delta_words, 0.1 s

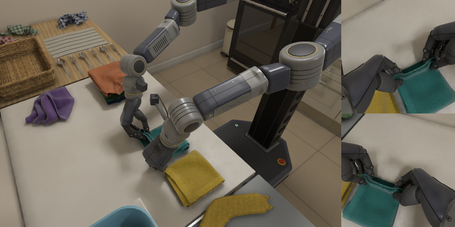R -92 596 490, 53 83 -17, -76 37 -53, 2, tips 15 39 124, 23 56 126, 4 57 125, -13 54 122, -29 58 110. L -36 595 407, 14 89 44, 78 -37 50, 2, tips 15 -40 124, 23 -56 126, 4 -57 125, -13 -54 122, -29 -56 110. Base. Camera 1415, 0 71 70, 100 0 0

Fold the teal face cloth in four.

R right 0 tipaway 0 open 30t500483500i498517500m500515500r500514500l502514499 L right 0 open 31t500518501i497484499m500486500r500486500l500488499 B500500500
